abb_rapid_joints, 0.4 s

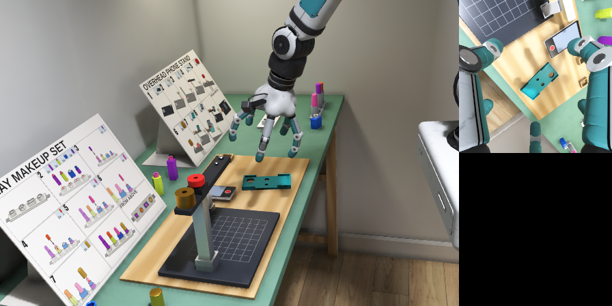R joints 31 13 129 7 17 54, 486 -244 197, 33 -16 -93, -4 -99 15, 132, tips 0 -74 147, 70 -23 147, 44 61 147, -43 60 147, -71 -23 147. Torso joints 684. Base. Camera 343 847 670, 19 -89 -42, -98 -16 -10
MoveAbsJ [30.9,13.3,128.6,6.8,17.0,53.5], vmax, fine, tool0;
g_MoveTo 132.3;
Set_thumb [0.0,-74.2,146.9];
Set_index [70.1,-23.0,147.3];
Set_middle [43.6,60.5,146.9];
Set_ring [-43.5,59.5,147.3];
Set_little [-71.0,-23.0,147.1];
Set_torso [683.6];
Set_base [0.0,0.0,0.0];

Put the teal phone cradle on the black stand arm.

MoveAbsJ [38.3,33.2,107.6,1.5,30.9,48.7], vmax, fine, tool0;
g_MoveTo 157.8;
Set_thumb [0.0,-87.7,146.0];
Set_index [83.6,-26.8,146.3];
Set_middle [51.8,71.4,146.0];
Set_ring [-51.8,70.8,146.3];
Set_little [-83.4,-27.6,146.1];
Set_base [0.1,0.0,0.0];
